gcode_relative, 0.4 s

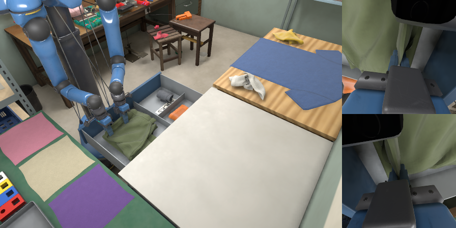R 413 -220 56, 21 -1 -98, 98 -4 21, 9. L 418 -101 56, 19 -12 -97, -98 6 -20, 10. Base. Camera 1209 -636 1047, -44 54 -72, 80 60 -3

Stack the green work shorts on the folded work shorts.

T1 G91 G1 X0.0 Y0.0 Z0.0 A0.0 B0.0 C0.0 S4.4
T2 G91 G1 X0.0 Y0.4 Z-0.3 A0.0 B-0.2 C0.0 S39.8
